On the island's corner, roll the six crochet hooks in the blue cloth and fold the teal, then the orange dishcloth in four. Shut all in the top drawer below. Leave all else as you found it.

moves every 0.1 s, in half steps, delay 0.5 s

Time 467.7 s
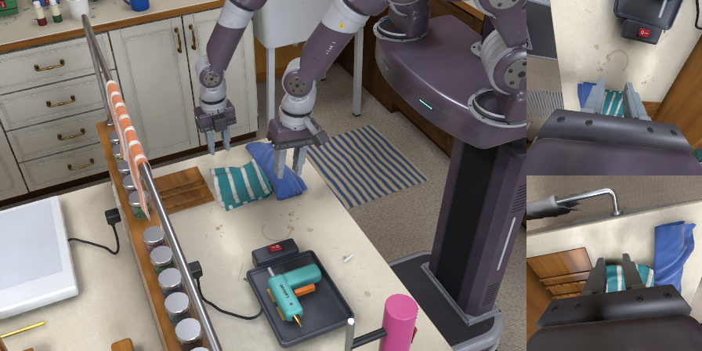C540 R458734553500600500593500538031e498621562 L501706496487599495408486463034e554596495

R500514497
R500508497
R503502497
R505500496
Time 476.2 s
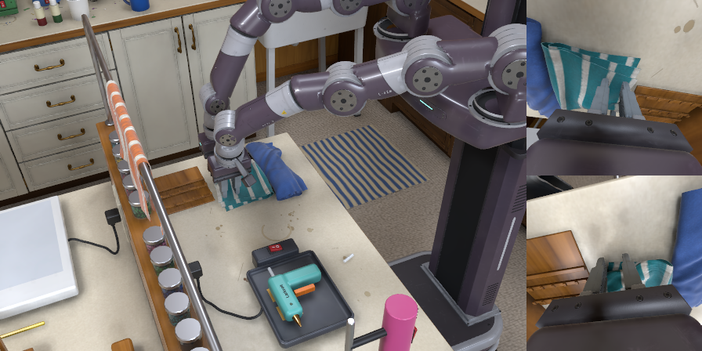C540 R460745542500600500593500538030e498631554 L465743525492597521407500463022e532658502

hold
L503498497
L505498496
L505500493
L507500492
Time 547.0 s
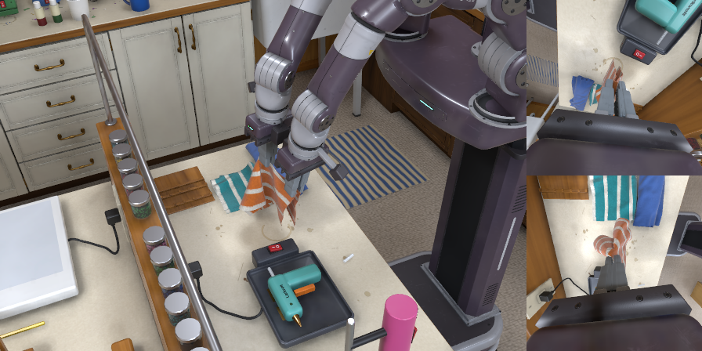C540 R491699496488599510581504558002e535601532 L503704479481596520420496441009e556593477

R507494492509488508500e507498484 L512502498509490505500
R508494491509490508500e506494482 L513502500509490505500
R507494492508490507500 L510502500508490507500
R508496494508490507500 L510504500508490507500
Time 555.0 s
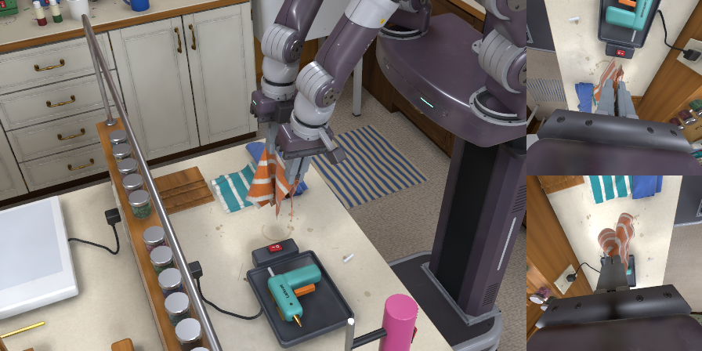C540 R494687492489599488592514535002e537588538 L502688471480598509408484464009e559581477

R501492507493528498500 L479486506494528502500
R501492507493528498500 L479488506494528502500
R501492507493528498500 L478488508493528503500
R501492504493526498500 L478488508493528503500
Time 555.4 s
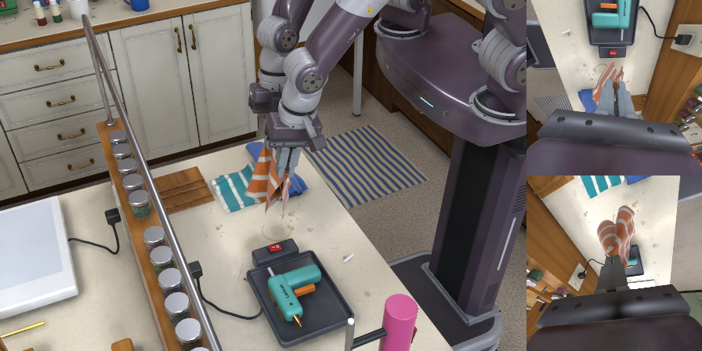C540 R493685493490597476598514515002e537584543 L497684472481598502403481485009e558581480

R502494506493528498500 L478488508494528502500
R501494504493528498500 L478488508495528504500
R501492504493526498500 L479488509494526505500
R501492504493526498500 L482490509493526503500
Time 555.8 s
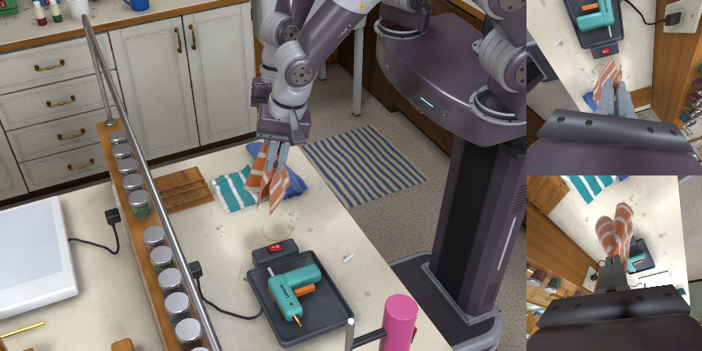C540 R493684494486595474599513494002e538582545 L492682473479598501402479507009e557581481

R501492504493528498500 L483488511494528502500
R500492503493526498500 L483486511494526502500
R500492503493524498500 L483486511493524503500
R500492503493522498500 L485488510493524503500
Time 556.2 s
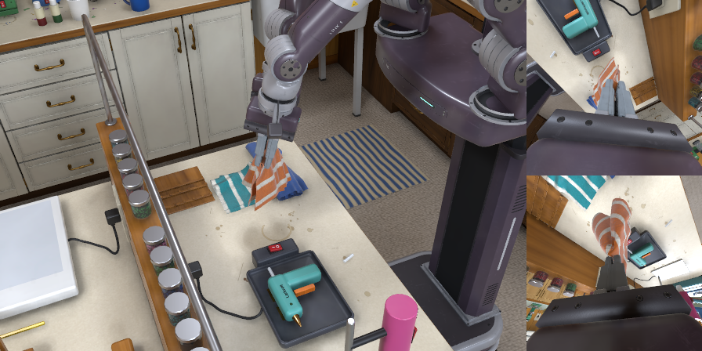C540 R493683495482594472596510473002e540581546 L487679474477597501406478528003e555582482

R500492503493522498500 L486488511494524502500
R498492501493522498500 L484486513495522504500
R498492501492522499500 L484486513494522505500
R500492503490522498500 L487486513493524503500
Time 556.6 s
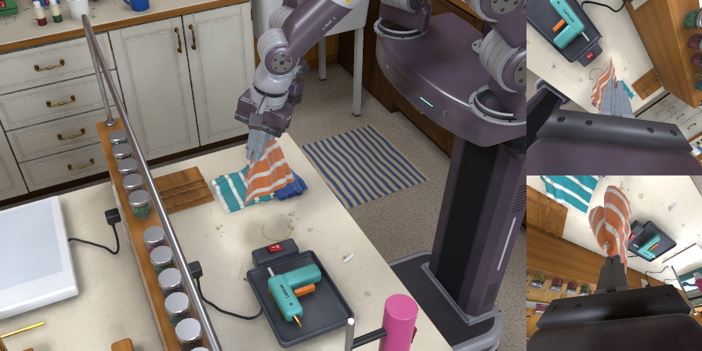C540 R492681495478593471589506454002e541579547 L483677477476597500414479547003e554583483

R500492503492522496500 L487486513493524503500
R498490501493522498500 L486486514493524503500
R500490500493522498500 L488488514494522502500
R500492500493522498500 L488488514494522502500
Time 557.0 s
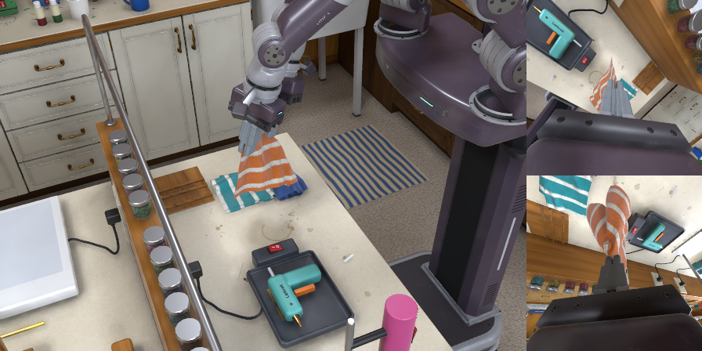C540 R492680496475592470580502440002e542578547 L479675479474596500424479562003e553583484

R499492498493520498500 L490488513494522502500
R500494500496512498500 L495492509497514503500
hold
hold
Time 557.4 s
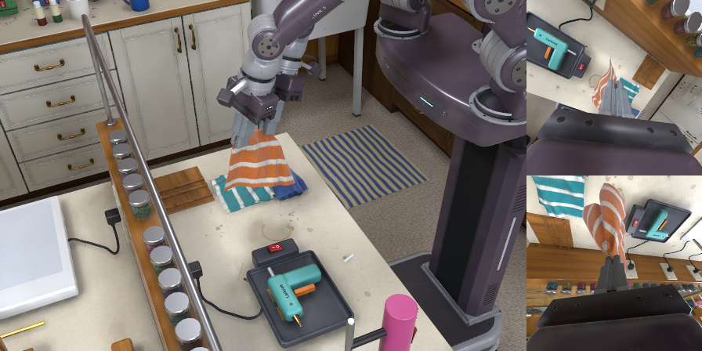C540 R491679496472591469569496428002e543577548 L476672482472596500437482575003e553583486

hold
hold
L503498500
R504498499 L504498499
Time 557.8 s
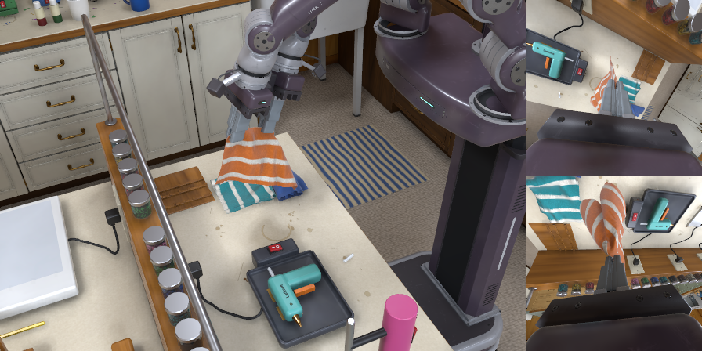C540 R491678496470590469562493422002e543577548 L474671484470596500445483582003e552583487

hold
hold
R503500500500502500500
hold
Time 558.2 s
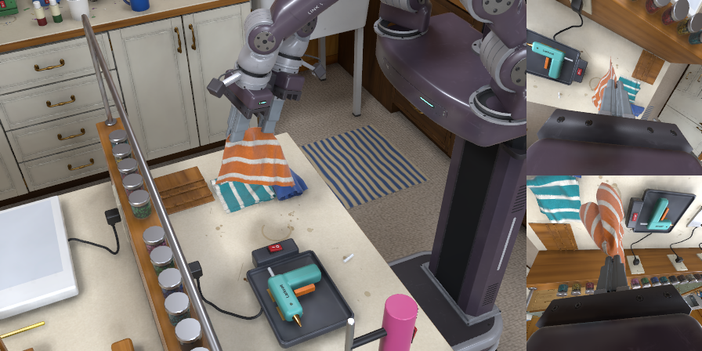C540 R491678496470590469562493422002e543577548 L474671484470595500445483582003e553583487

R501498502
R500496500498500501500 L501496502498502501500
R497492500495500507500 L498486501498502507500
R492488499492498512500 L497476500497502512500
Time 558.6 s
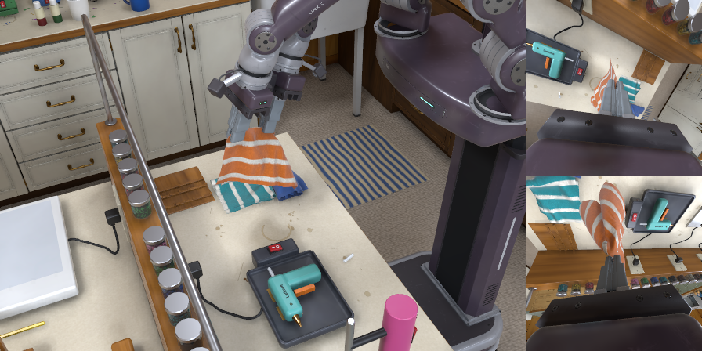C540 R491678496470590469562493421002e543577548 L475671483470595500445483582003e553583486

R490484498490498516500 L496472498497502518500
R490484498488498517500 L494472499498504520500
R490484498488498517500e515514519 L494472499497504518500e512490498
R488486497488498514500e525532528 L494472499497504518500e518480503
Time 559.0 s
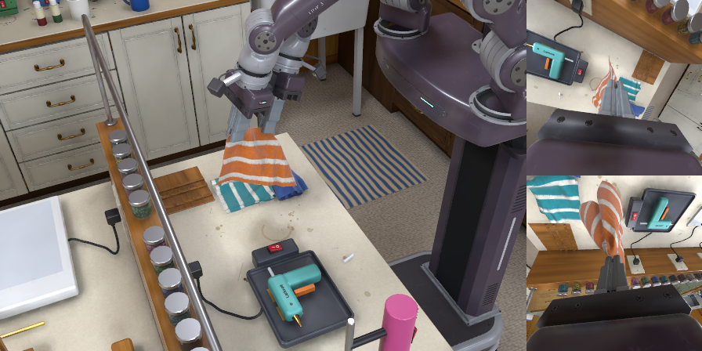C540 R490677495468589468562493421002e544576548 L474670483469595500446482582003e553582487

R489486499488498514500e517522517 L496474501497502518500e520484502
R489484499490498516500 L496474501497502518500
R490488498490498516500 L497478500497504518500
R489488496490498516500 L497478500495504519500
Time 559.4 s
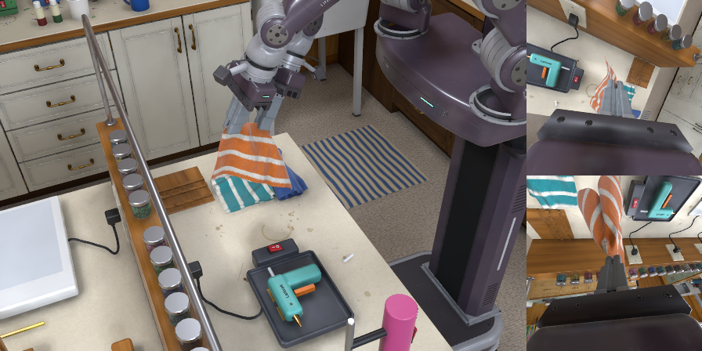C540 R488674495459582460564494423002e546577551 L473664483456590498451477584003e558578487

R490488498490498516500 L500478500495504519500
R490488498490498516500 L500476500497504518500
R490488498491498518500 L500478500497504518500
R491488495491498518500 L497478500497504518500
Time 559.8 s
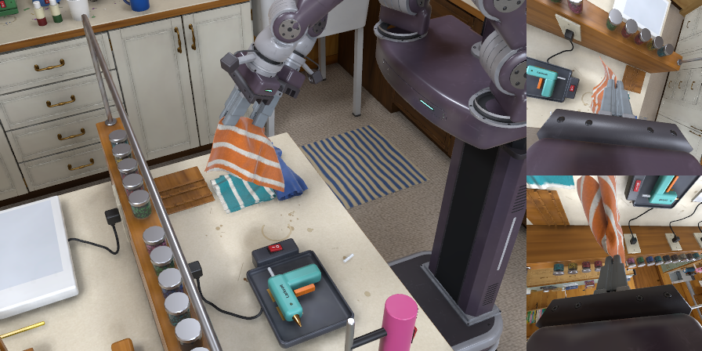C540 R485672494451573453565496424002e549580554 L471659483444583497456473586003e563575487

R491490495490498516500 L499480498497502518500
R491490495490498516500 L500482500498504520500
R490490498491498518500 L500482503495504519500
R490490498492498519500 L500482503495504519500
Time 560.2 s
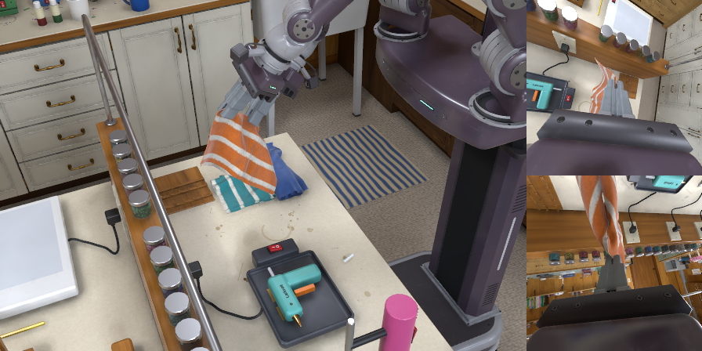C540 R483670493443563447567498426002e549581554 L471655482433574496462470588003e567573487

R490490498491498518500 L501484502495504519500
R489490496491498518500 L500482500495504519500
R491490495491498518500 L500484500494502518500
R491490495491500518500 L501484502494502518500
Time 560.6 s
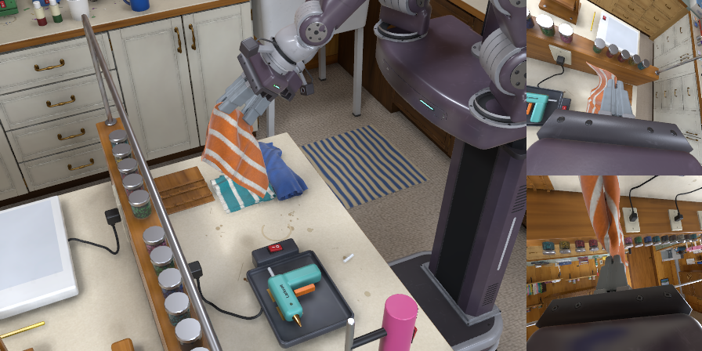C540 R480668492438553443568501427002e548583554 L470651482425566496468468589003e569572487

R490492498492500519500 L501484502494504518500
R490492498492498519500 L501486502495504519500
R489492496492498519500 L500488500495502519500
R489492496492500519500 L500488500494502518500
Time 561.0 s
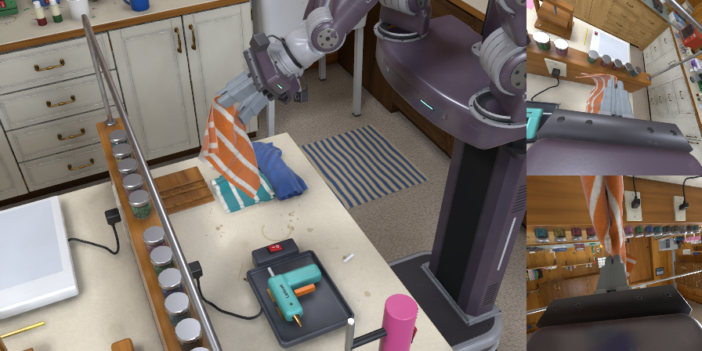C540 R477666491432539438569505428002e546586553 L470647482415553495475468591003e571572488

R489492496491500518500 L500488500494502518500
R489494496491500518500 L501488502494502518500
R489492496492500519500 L501488502492502519500
R489492496492502519500 L501490502492502519500
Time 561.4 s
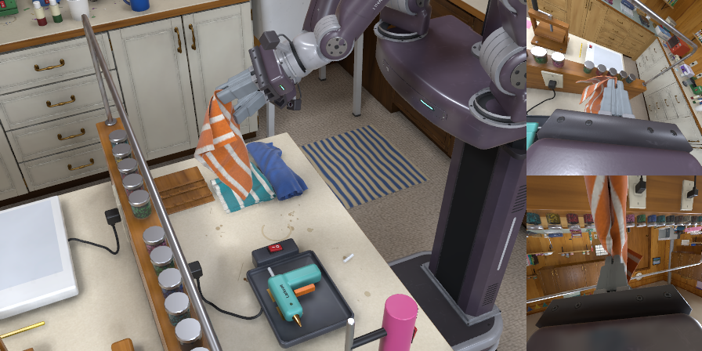C540 R475665490428526435569511428002e543591551 L470645482409540495481469593003e571572487

R489492496492500519500 L501490502495502519500
R491494495494500518500 L501492502494502518500
R496496498496500511500 L500494500494502512500
hold
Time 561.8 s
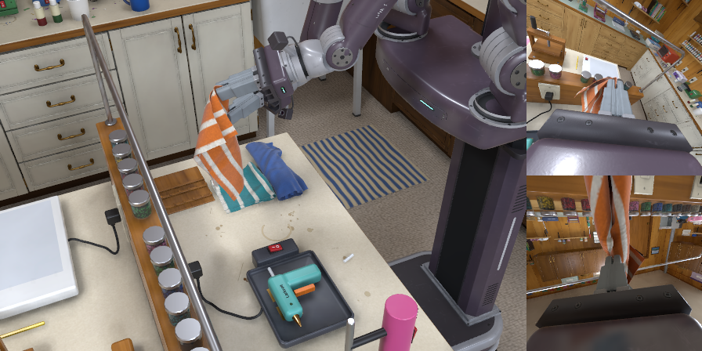C540 R472663488426512434567515427002e540596549 L469643482404528494486472595003e570574487

hold
hold
hold
hold
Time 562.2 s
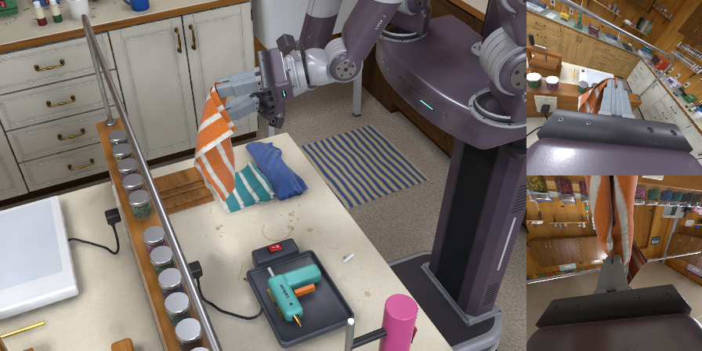C540 R469662487425501434565519426002e538601547 L469641482402517495490474596003e568576487

R500498500
hold
hold
hold
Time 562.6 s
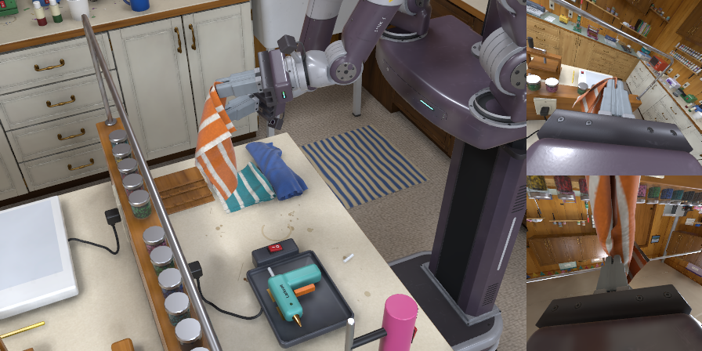C540 R469662488425500434565519426002e538602547 L469641482401515495491475596003e567577487

hold
hold
hold
hold
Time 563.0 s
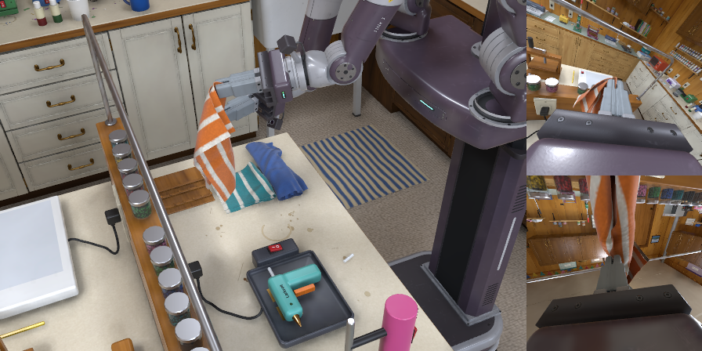C540 R469662487425501434565519426002e537602547 L469641482401515495491475596003e567577487

hold
hold
hold
hold
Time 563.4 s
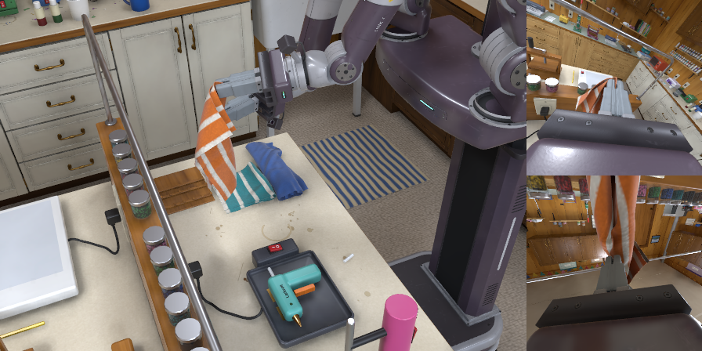C540 R469662487425501434565519426002e537602547 L469641482401515495491475596003e567577487

hold
hold
hold
hold
